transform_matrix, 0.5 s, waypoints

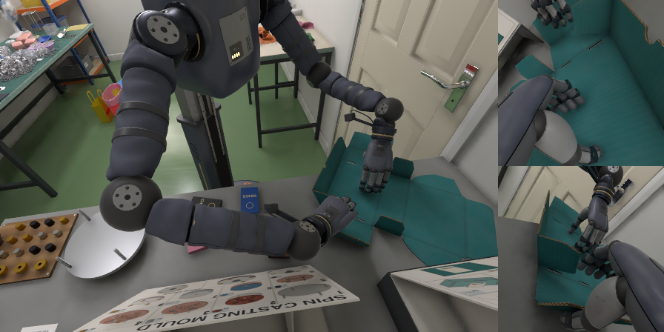R 491 -183 57, 10 36 -93, 19 91 38, 64, tips 15 7 124, 21 86 126, 4 86 125, -12 87 122, -28 89 109. L 531 34 17, 1 0 -100, -18 98 0, 63, tips 16 -7 124, 20 -85 125, 4 -85 125, -12 -87 122, -28 -88 109. Base. Camera 528 -569 634, -42 56 -71, 85 53 -9
right matrix: -0.977 0.191 0.099 0.491 0.214 0.907 0.363 -0.183 -0.020 0.376 -0.927 0.057; gripper: 0.064; thumb: 0.015 0.007 0.124; index: 0.021 0.086 0.126; middle: 0.004 0.086 0.125; ring: -0.012 0.087 0.122; little: -0.028 0.089 0.109
left matrix: -0.983 -0.182 0.011 0.531 -0.182 0.983 -0.001 0.034 -0.010 -0.003 -1.000 0.017; gripper: 0.063; thumb: 0.016 -0.007 0.124; index: 0.020 -0.085 0.125; middle: 0.004 -0.085 0.125; ring: -0.012 -0.087 0.122; little: -0.028 -0.088 0.109
base: 0.000 0.000 0.000

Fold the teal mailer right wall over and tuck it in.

right matrix: -0.993 0.116 0.039 0.510 0.122 0.935 0.334 -0.145 0.002 0.336 -0.942 0.089; gripper: 0.051; thumb: 0.015 0.010 0.124; ring: -0.012 0.088 0.122
left matrix: -0.984 -0.176 0.000 0.528 -0.176 0.984 0.000 0.037 0.000 0.000 -1.000 0.000; gripper: 0.062; thumb: 0.015 -0.009 0.124; index: 0.021 -0.085 0.125; middle: 0.004 -0.086 0.125
